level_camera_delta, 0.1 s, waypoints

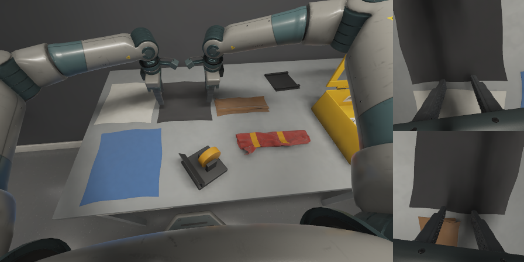R 55 477 549, -1 98 22, -7 -22 97, 57. L -162 477 534, -2 98 22, 7 22 -97, 57. Base. Head -6 54. Camera 1386, 0 82 58, 100 0 0

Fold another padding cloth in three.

R500507533489501499499 L501507532489500499499 B500501500
